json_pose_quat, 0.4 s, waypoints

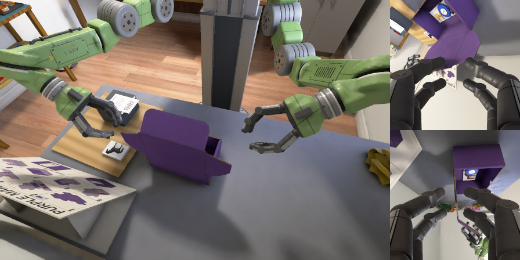R 650 -188 201, 2 72 -70, -100 5 2, 26, tips 19 -21 146, 18 21 146, -18 21 147, -18 -21 147. L 602 200 244, 31 -75 -59, 71 59 -38, 26, tips 19 21 146, 18 -21 146, -18 -21 147, -18 21 147. Base. Camera 896 163 645, -55 -21 -81, -30 95 -4
{"right": {"position": [0.650, -0.188, 0.201], "rotation": [0.275, -0.630, 0.672, 0.276], "gripper": 0.026, "thumb": [0.019, -0.021, 0.146], "index": [0.018, 0.021, 0.146], "middle": [-0.018, 0.021, 0.147], "ring": [-0.018, -0.021, 0.147]}, "left": {"position": [0.602, 0.200, 0.244], "rotation": [0.305, 0.305, 0.838, -0.334], "gripper": 0.026, "thumb": [0.019, 0.021, 0.146], "index": [0.018, -0.021, 0.146], "middle": [-0.018, -0.021, 0.147], "ring": [-0.018, 0.021, 0.147]}, "base": [0.000, 0.000, 0.000]}

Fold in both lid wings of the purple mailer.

{"right": {"position": [0.656, -0.188, 0.205], "rotation": [0.279, -0.649, 0.651, 0.278], "middle": [-0.018, 0.020, 0.147], "ring": [-0.018, -0.021, 0.146]}, "left": {"position": [0.636, 0.194, 0.219], "rotation": [0.292, 0.541, 0.729, -0.301], "thumb": [0.019, 0.020, 0.146], "index": [0.018, -0.022, 0.146]}}
